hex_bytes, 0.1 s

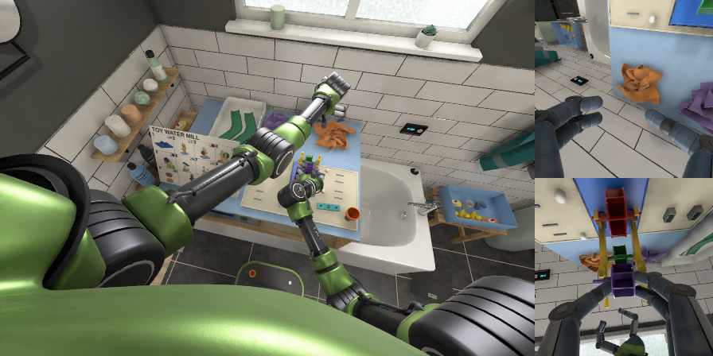R 174 721 429, 11 57 82, -99 -4 17, 24, tips 0 -21 145, 12 20 146, -12 20 146. L 276 644 639, 53 81 25, -85 47 25, 52, tips 0 35 132, 12 -34 133, -12 -34 133. Base. Camera 929, 0 88 48, 100 0 0

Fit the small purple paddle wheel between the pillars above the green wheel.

7F580681980E7EC7E9ECA80080D7F38007F27F3800800800800800800800800800971800800800800800800800800800800800800
